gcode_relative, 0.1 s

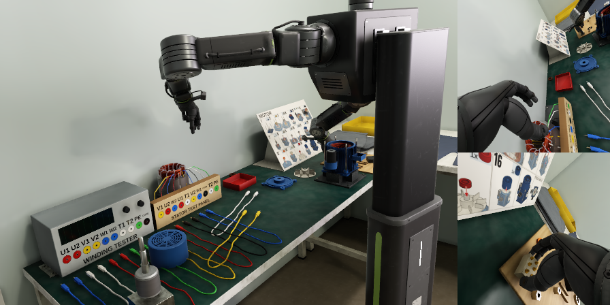R 538 -402 31, -18 -8 -98, 40 -91 0, 37, tips 12 13 105, 20 62 106, 5 63 105, -9 34 55, -18 33 50. L 512 319 323, 0 0 -100, -75 66 0, 44, tips 13 -11 105, 20 -68 105, 5 -68 105, -8 -34 55, -18 -33 50. Base. Camera -664 909 627, 81 -50 -29, -54 -84 -8

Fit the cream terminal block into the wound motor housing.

T1 G91 G1 X0.7 Y0.4 Z5.9 A0.0 B0.0 C0.0 S21.1
T1 M100 (thumb) 0.1 1.7 0.0
T1 M100 (middle) 0.0 -1.6 -0.1
